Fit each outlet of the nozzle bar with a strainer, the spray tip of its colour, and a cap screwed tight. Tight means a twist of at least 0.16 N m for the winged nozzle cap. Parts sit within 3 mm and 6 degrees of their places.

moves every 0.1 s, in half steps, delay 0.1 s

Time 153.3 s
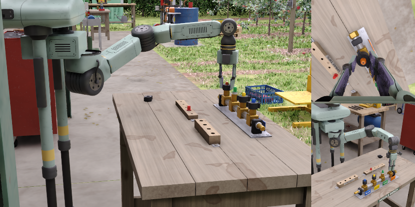C515 R578598717500600500591500459033e488549723

R500500500500604502500
R500500500500608502500
R500500500500606502500
R500500500500608500500
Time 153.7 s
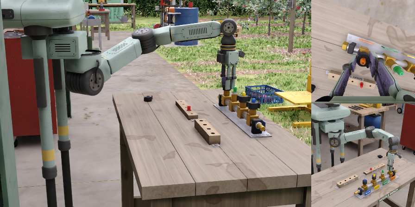C515 R578598717500600500537500407033e489551724

R500500500500606500500
R500500500500606500500
R500500500502606500500
R500500500502606500500
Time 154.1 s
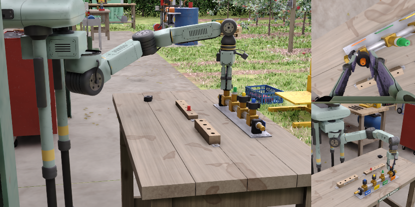C515 R578598717500600500462500408033e489554725

R500500500500606500500
R500500500500608500500
R500500500502608500500
R500500498502608500500
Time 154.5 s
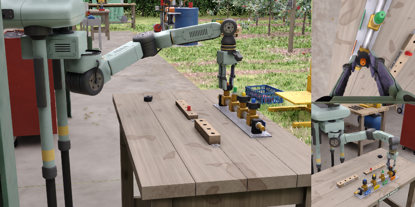C515 R578598717500600500408500461033e490556725

R500500498500606500500
R500500498500608500500
R500500500500608500500
R500500500500606500500
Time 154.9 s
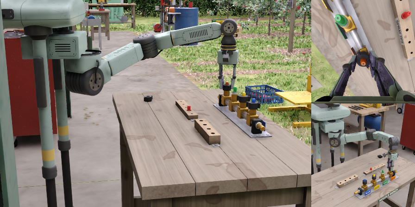C515 R578598717500600500407500537033e490557725

R500500500500606500500
R500500500500606500500
R500500500500602500500
R500500500500576500500
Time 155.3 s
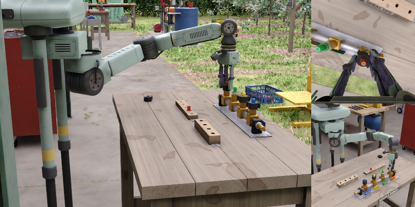C515 R578598717500600500459500591033e490559725

R500500500502544500510
R500500500500518500500
R500500500500506500500
hold
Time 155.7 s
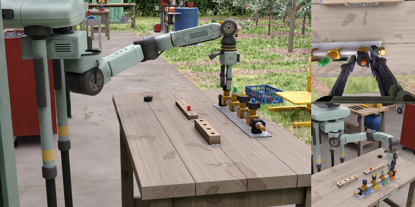C515 R578598717500600500487500599042e491559726

R500500498500494500517
R500500500500456500500
R500500500500416500500
R500500500500396500500
